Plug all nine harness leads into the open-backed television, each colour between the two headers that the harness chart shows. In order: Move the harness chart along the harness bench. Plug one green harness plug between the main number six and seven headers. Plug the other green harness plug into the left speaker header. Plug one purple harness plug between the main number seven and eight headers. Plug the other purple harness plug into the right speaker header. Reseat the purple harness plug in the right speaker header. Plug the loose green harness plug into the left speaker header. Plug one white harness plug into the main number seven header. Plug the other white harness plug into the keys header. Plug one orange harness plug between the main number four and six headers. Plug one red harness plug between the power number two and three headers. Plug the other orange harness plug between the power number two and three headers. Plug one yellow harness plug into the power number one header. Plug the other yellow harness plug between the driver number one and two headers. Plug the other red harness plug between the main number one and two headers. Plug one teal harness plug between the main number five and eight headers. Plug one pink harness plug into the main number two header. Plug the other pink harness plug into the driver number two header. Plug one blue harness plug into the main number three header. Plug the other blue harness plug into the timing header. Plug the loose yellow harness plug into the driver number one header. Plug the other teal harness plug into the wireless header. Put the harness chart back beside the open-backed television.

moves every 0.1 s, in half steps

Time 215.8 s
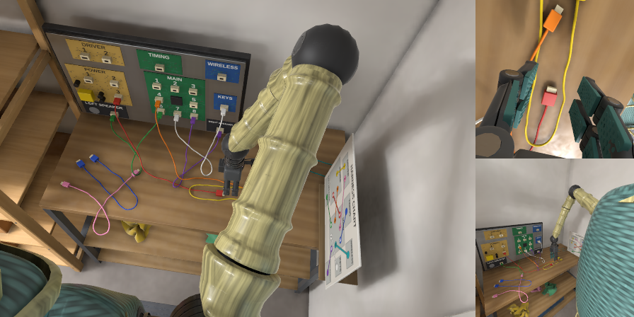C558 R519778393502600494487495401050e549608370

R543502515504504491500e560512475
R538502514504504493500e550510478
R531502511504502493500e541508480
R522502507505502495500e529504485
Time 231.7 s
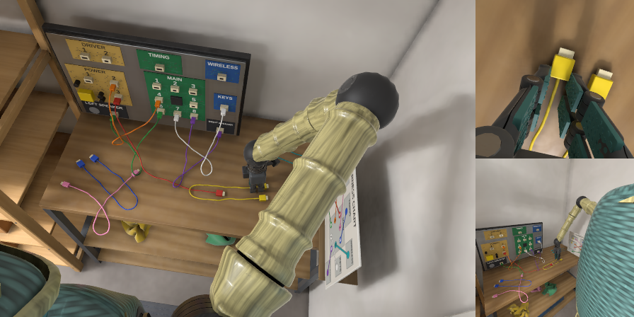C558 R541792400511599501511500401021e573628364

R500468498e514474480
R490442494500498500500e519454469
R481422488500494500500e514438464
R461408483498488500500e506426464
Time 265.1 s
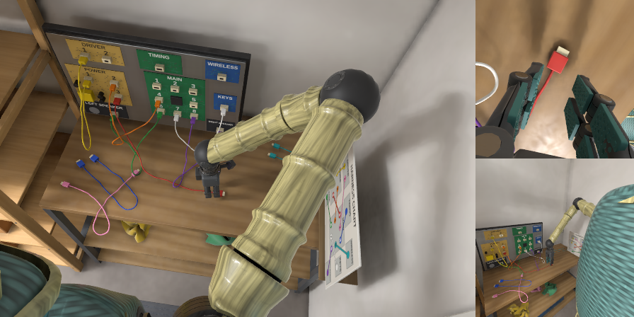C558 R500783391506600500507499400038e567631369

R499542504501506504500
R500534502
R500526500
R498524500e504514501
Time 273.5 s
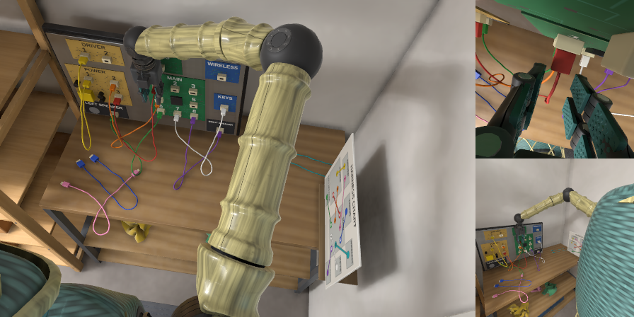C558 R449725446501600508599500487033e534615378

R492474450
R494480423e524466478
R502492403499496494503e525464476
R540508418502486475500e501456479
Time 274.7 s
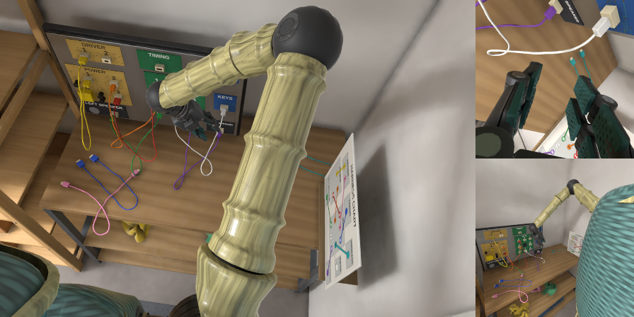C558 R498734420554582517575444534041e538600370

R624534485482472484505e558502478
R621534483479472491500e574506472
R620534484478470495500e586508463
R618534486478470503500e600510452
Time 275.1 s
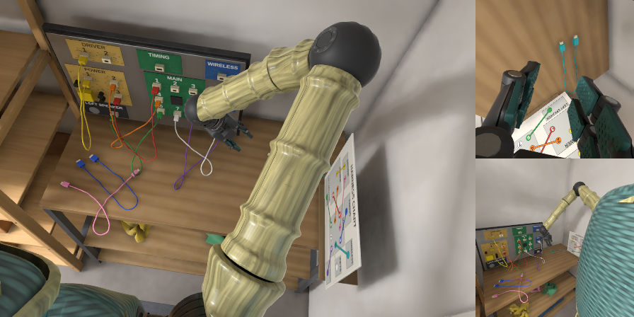C558 R525741416554582517562447558046e553601364

R615536489478472509504e608516444
R605544500477470516500e608528444
R591552518478468522500e601542447
R577564537478466530500e596558453
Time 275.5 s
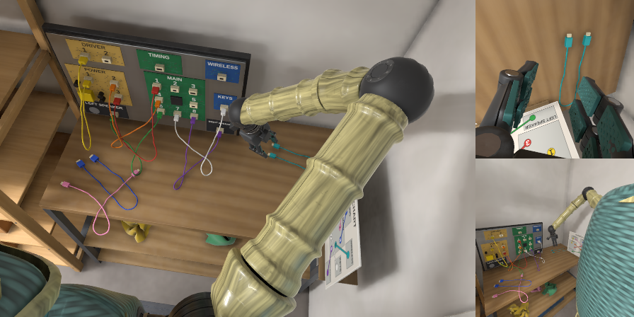C558 R546751418538592513552467579050e576608353

R561570551478466538504e583574462
R544570557483470541500e570584473
R533568562487472542500e559592480
R536566557490474537500e548594485
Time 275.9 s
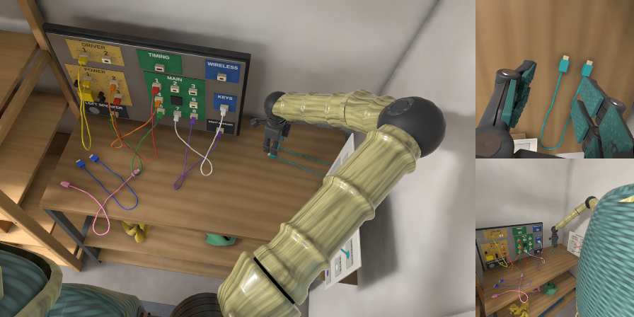C558 R556766431508600505539492592054e591627349

R548568548493478532500e540596486
R553560533497486523500
R549548517499494513500
R530528507
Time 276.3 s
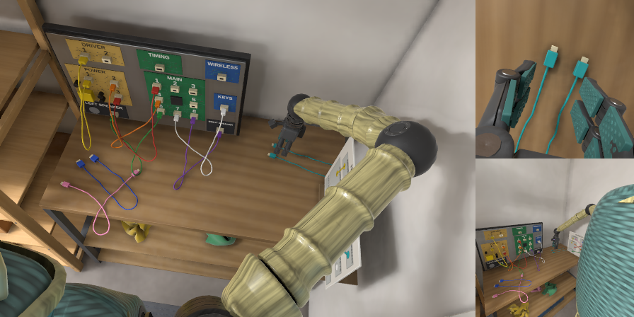C558 R567778437493600501531501595054e596643348

R511512502
hold
hold
hold
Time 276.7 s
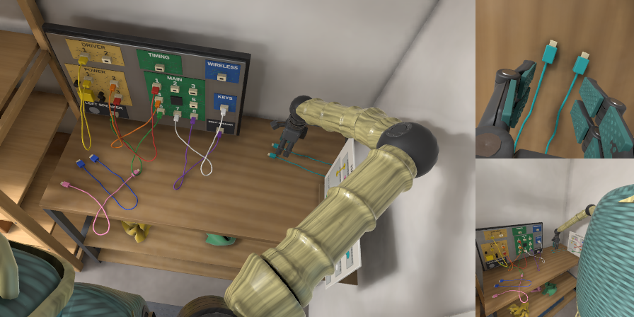C558 R568779437493600502531500595054e596644348

hold
R496498499
R496498499
hold
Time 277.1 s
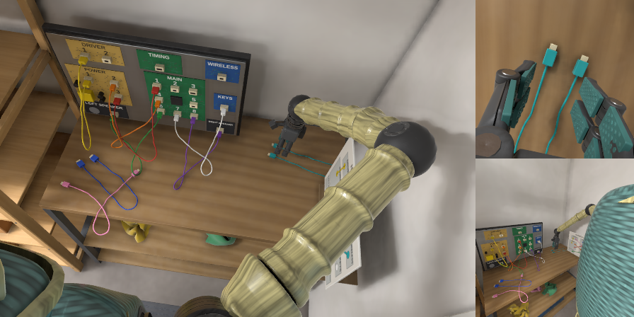C558 R567778437494600502531500595054e596644348

R502502500
hold
hold
R494520493500502500474
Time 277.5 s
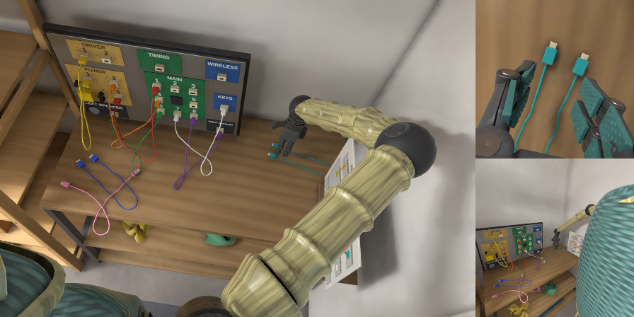C558 R568779437493600502531500595054e596644348

R488536484500504498500
R488546482501506498500
R490542486501506498500
R495536489
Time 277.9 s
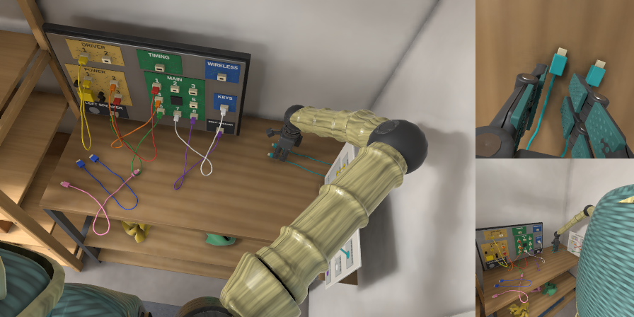C558 R565788434495600502535500594028e594646350

R497528495e499516504
R500524498
R502522500
R500514500
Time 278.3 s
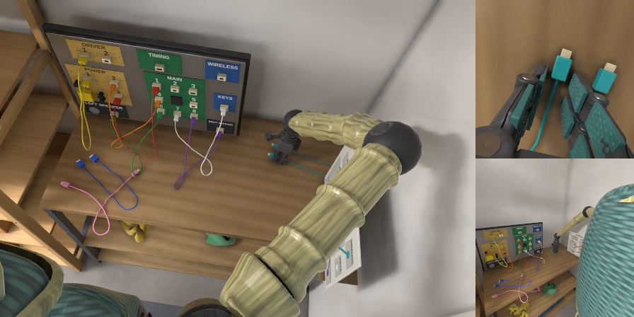C558 R566793434495600502535500594029e593650352

hold
R498504499500500500472
hold
hold
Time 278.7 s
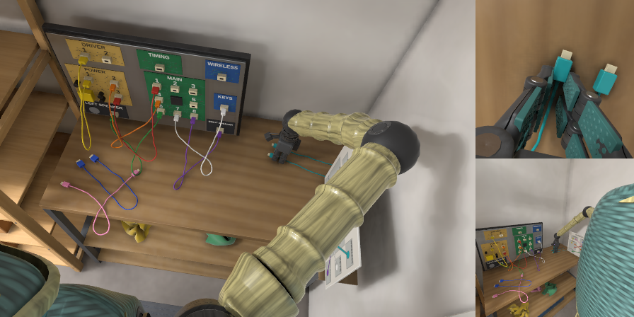C558 R565793433495600502535500594016e592650352

hold
hold
hold
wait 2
R498486500
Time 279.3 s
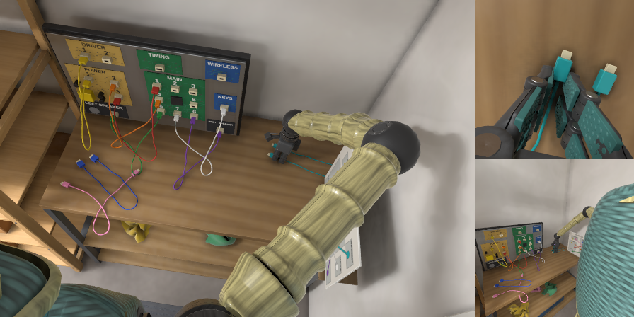C558 R565793433495600502535500594015e592650352

R498468499
R487446491500506500500
R473434480500512500500e520454471
R446430463500524498500e514442472
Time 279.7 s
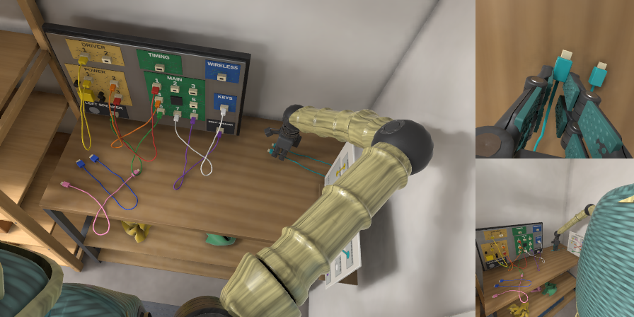C558 R563782432495600503539499592015e596643348

R426436448498534499500e505436478
R416436442498538499500e498432482
R414438440498540500500e492432485
R413438438498540500500e490434486
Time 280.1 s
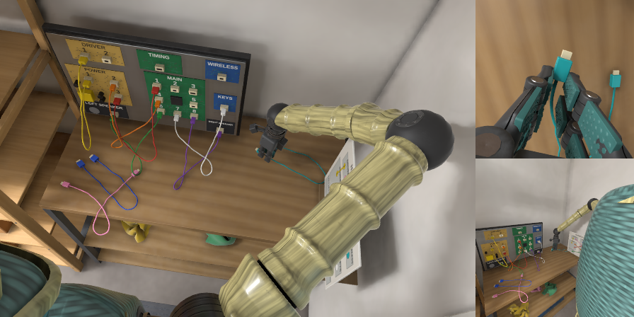C558 R546768420496600504563499578015e595629344

R413436438498540500500e485432489
R414440442498540500500e478436495
R412442449498540500500e469438501
R409446464498542500500e460442512
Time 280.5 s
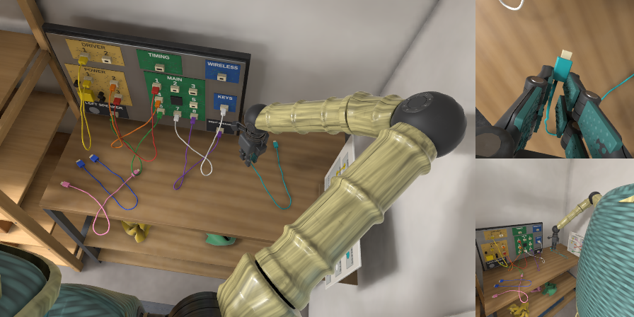C558 R530756409497600505581499559015e591615343

R407452481500540500500e448446523
R403460498500540500500e435452536
R401466515500540502500e426458542
R397472533500540502500e417466550
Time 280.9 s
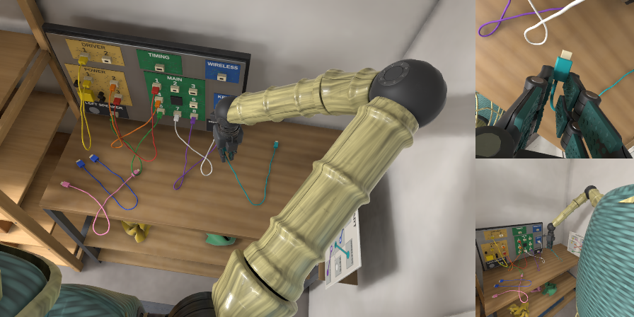C558 R508745407499600506596499528015e576605351

R398478547500540502500e412476554
R396480557500540502500e406480553
R400482563503538503500e408486546
R415488565503532503500e419498542
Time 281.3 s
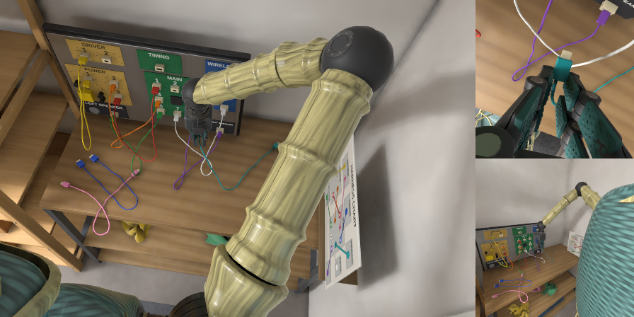C558 R486740418501600506600499498015e555601363

R441494570502524501500e442508534
R473504576502514501500e468522528
R498514577e487532522
R509522562
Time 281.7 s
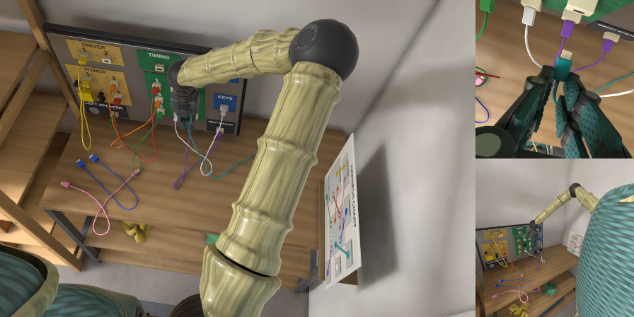C558 R478740432501600507599500487015e546606370

R508526541
R505518519
hold
R502502500500500500500
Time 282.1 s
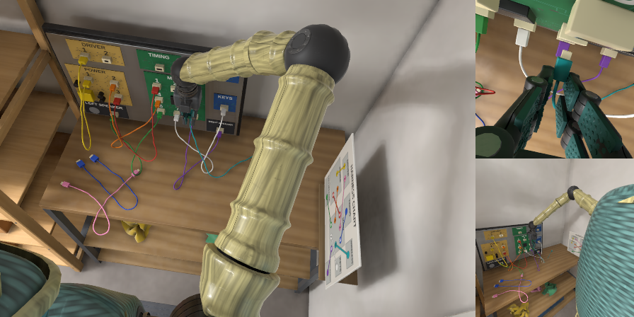C558 R479744440501600507599500487015e545610372

hold
R500502500
hold
hold
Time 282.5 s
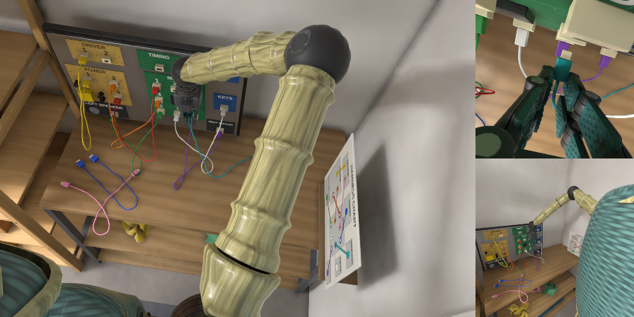C558 R479744440500600507599500487015e545610372

R501502498
hold
hold
hold
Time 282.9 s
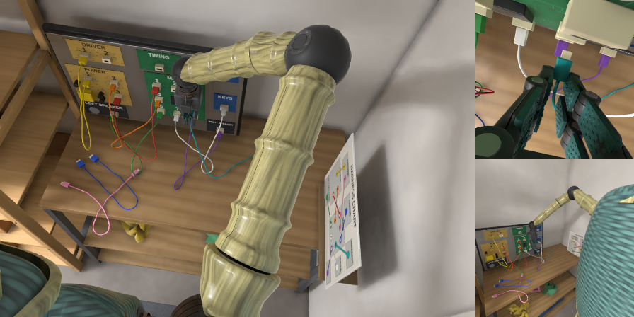C558 R479744440500600507599500487015e545610372

R501500504
R500498508501500498500
R500500508
R500504508
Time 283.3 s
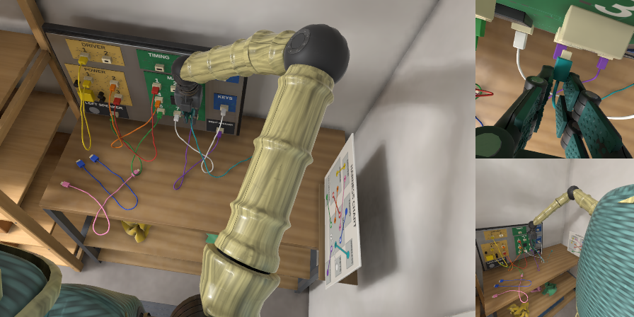C558 R480744441501600508599500487015e544610373

R500506508
R499506506
R501504504
R503504503
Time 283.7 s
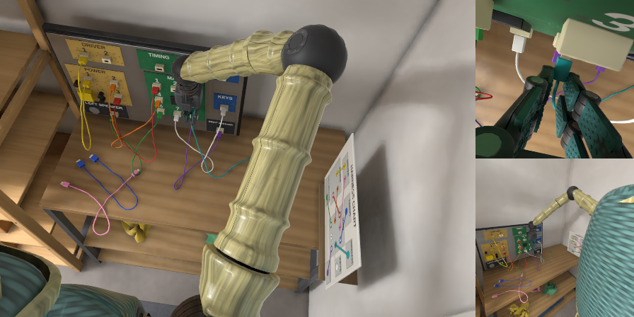C558 R480745442502600508599500487015e544610373

R499502504
R497502505
R497502507
R500502508
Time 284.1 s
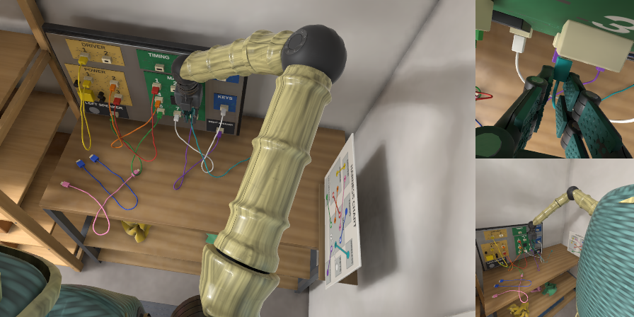C558 R480745442502600507599499486015e543611373

R501500512
R502500516
R502502518504500501500
R503506520
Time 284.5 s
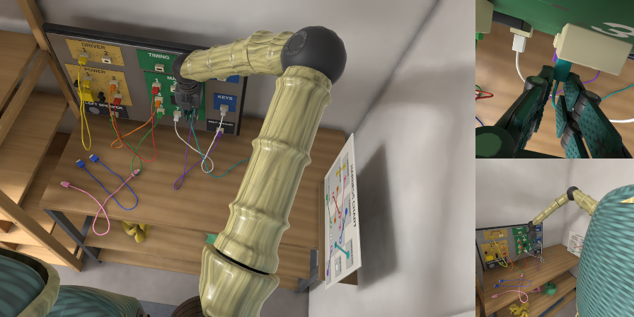C558 R480744442501600506599500486015e544611374

R503504522
R503502522
hold
hold
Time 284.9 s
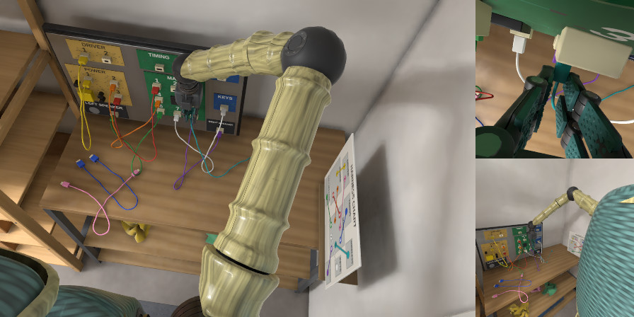C558 R480745443501600506599500486015e544612374

R502502508e505492495
R499502496e504486493
R498500490e503484493
R497500488e503490495
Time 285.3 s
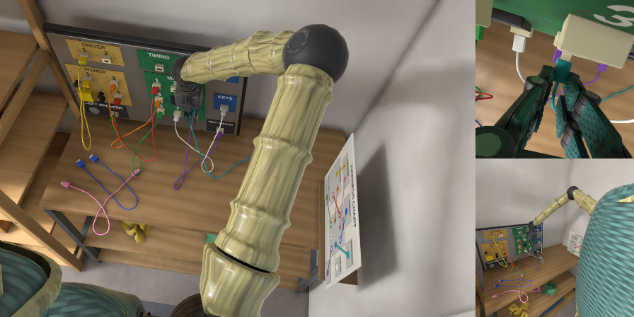C558 R480745442501600508599500487015e544610373

R498500492
hold
hold
hold
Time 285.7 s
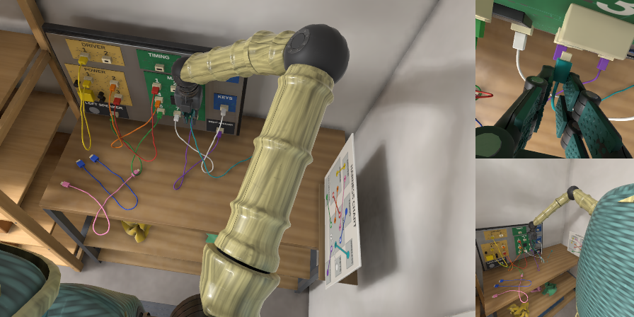C558 R479745441501600508599500486015e544610373

hold
R498498499
R498498500498500499500
R499500504
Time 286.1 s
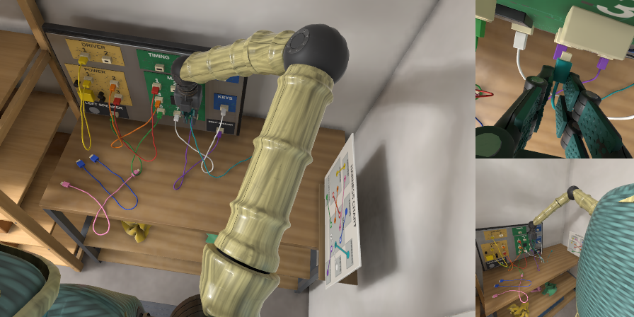C558 R479744441502600507599499487015e544610373

R499502506
R499502506
R499502506
R501502504
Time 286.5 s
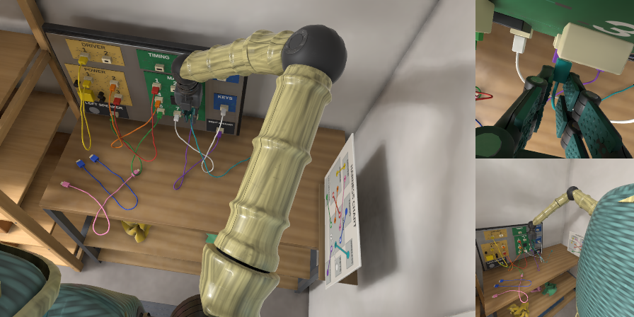C558 R480745443502600507599499486015e544611374

hold
R499502502
R497500503
hold
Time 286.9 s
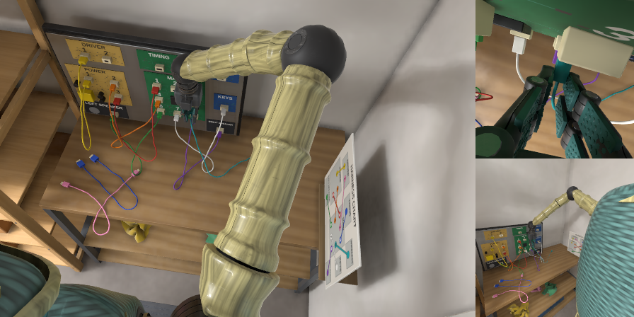C558 R479745443502600507599499486015e543611374

R499500504
R502500508
R503498512502500501500
R501502514504500501500
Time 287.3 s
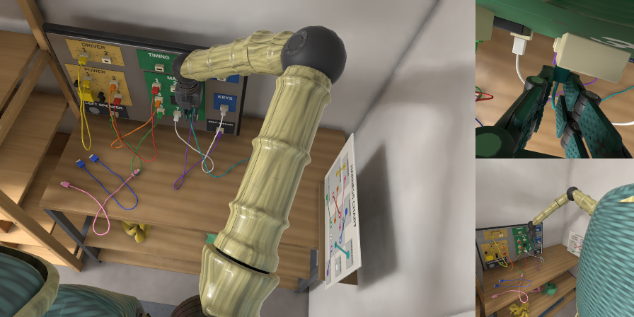C558 R480744443501600506599500487015e544612374

R501504514
R501502512
R501500512
hold
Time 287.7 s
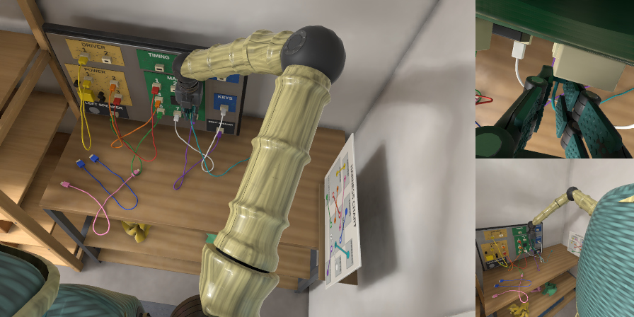C558 R480745445501600507599500487015e543612374

hold
R500500500
R499500496
hold
hold
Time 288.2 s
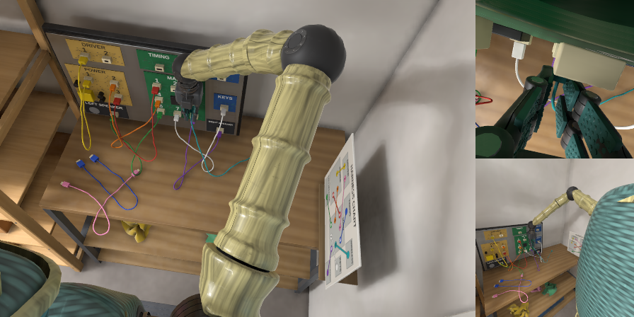C558 R480745445501600508599500487015e543611374

hold
R500500498500500500512
hold
hold
hold
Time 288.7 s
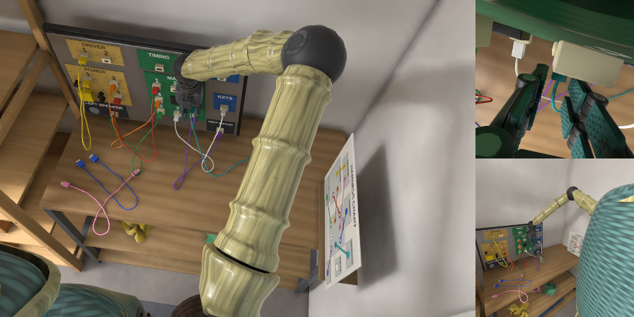C558 R480744444501600508599500487027e544611374

R498500499
R498492492
R498484482e509484487
R494476466e512474483
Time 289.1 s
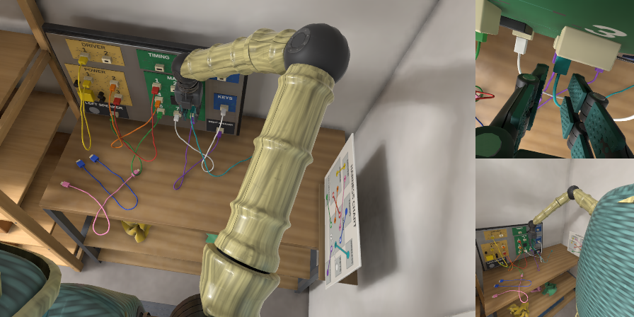C558 R479742442501600508599500487027e544609372

R492476450e511466479
R486480425e508454473
R475490405500502498503e500454475
R452496411500506498500
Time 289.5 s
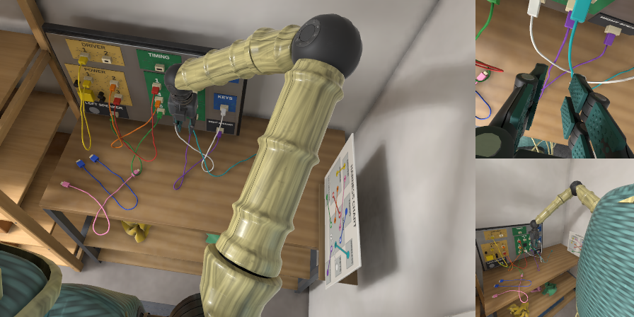C558 R475738425502600509599500486030e545601368

R430502428498510500506
R407506446498512500500e427474511
R394506453498514500504e413480516
R395506455498514500500e409484515
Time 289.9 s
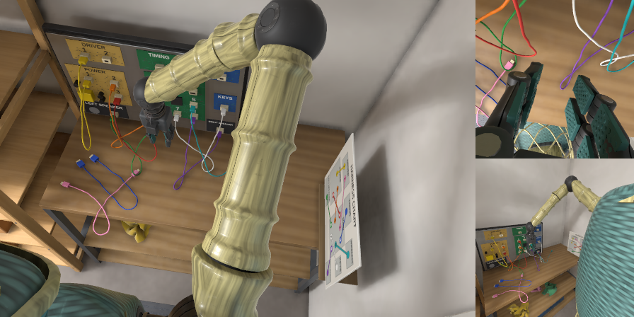C558 R456739413502600508597500476039e529595370

R397508457498514500504e408486511
R404520459498514500500e411496513
R416534467498514500504e415506514
R435554476500514502500e422522519
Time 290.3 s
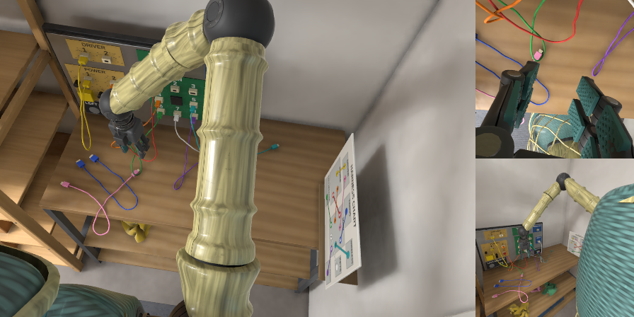C558 R438742406503600507594499467048e508595373

R451574485500514502505e429534521
R469592491500514502500e432548526
R481606496500514500500e437560527
R481610498500514500500e439566527
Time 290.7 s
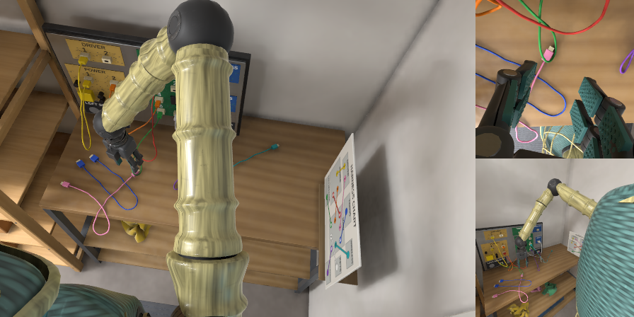C558 R430764404504600506590499456053e492606379

R479602497500510502500e443562522
R478576493e452546514
R482550492500502500503e466528506
R489524496e482510500
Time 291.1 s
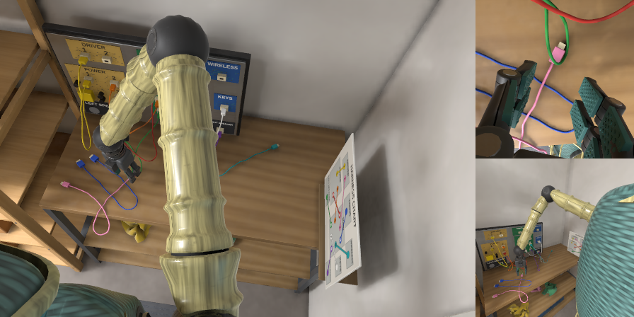C558 R425779402504600505588499453056e482618383

Re496498499
R500502500
hold
hold
hold
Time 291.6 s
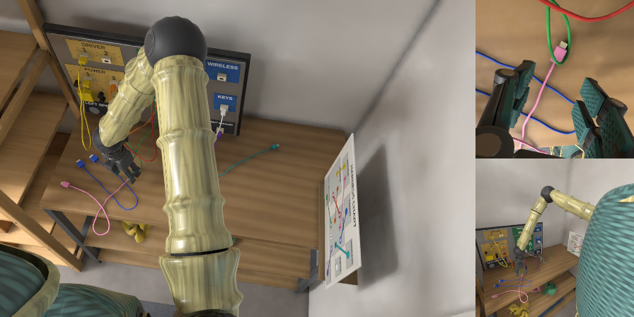C558 R425779402504600506588499453056e480618383

hold
hold
R502502500
hold
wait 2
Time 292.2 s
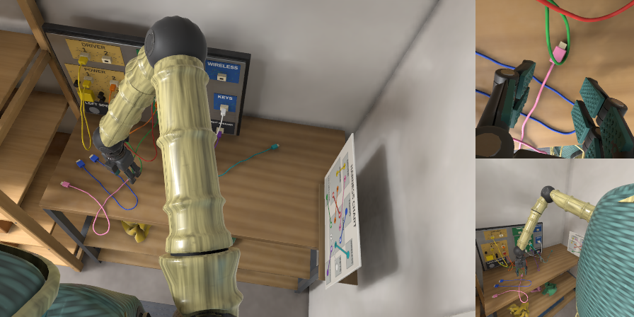C558 R425779402504600506588499453056e481618383

R490524500500514502468
R484546502499528504500e481532507
R484550502499526502500e483536508
R490538502500516502500
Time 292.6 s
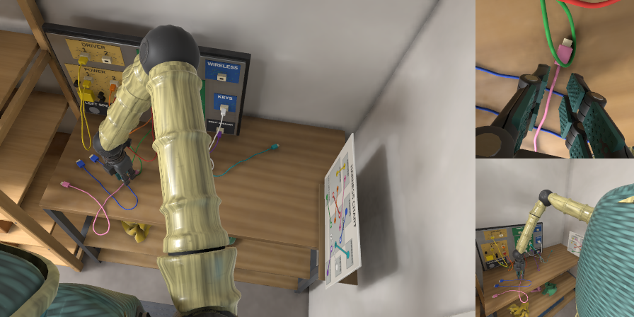C558 R423786403503600504580500440024e477625384

R496530499
R498526500500502500500
R503518505
R509508510
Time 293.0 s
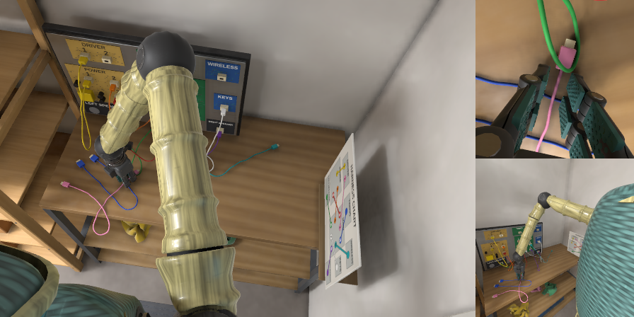C558 R422791403503600504578500438024e475629385

R511500512
R511500512
R506504507
R500506502
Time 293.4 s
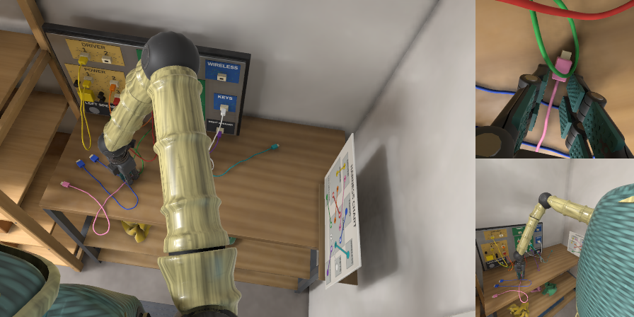C558 R424791405503600504578500438024e477629385

hold
hold
R500504500500500500490
R500504500500500500490
R500504500500500500490
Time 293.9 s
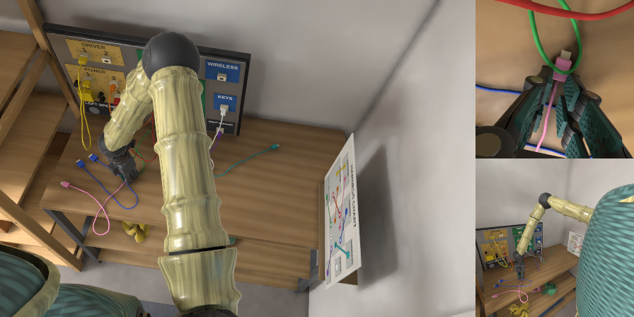C558 R425792405503600504578500438016e477629386

R500504500500500500492
R498504500500500500492
R498504500502500500492
hold
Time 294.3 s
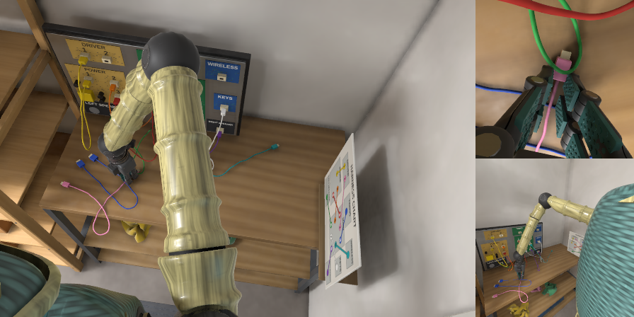C558 R424792405503600504579500438015e477629385

hold
R486490483500496502500e497482495
R473470465500492502500e491462488
R478436458502486500500e495432479
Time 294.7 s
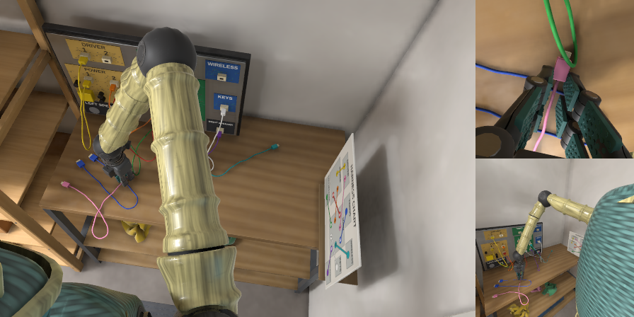C558 R421787401502600505581501441015e475626384

R493408461500482498500e519412475
R516394480500480498500e554408477
R538398503500480500500e586420482
R556406530498480500500e614436485
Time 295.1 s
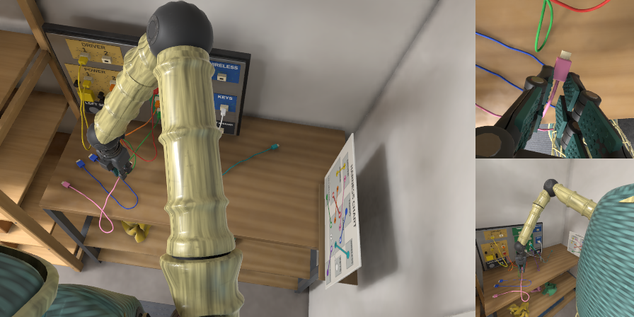C558 R426765398502600507589501454015e484608379

R567410548498480499500e624450485
R573412555500480498500e627458480
R575414556500480498500e624462475
R575414556500480500500e619468472
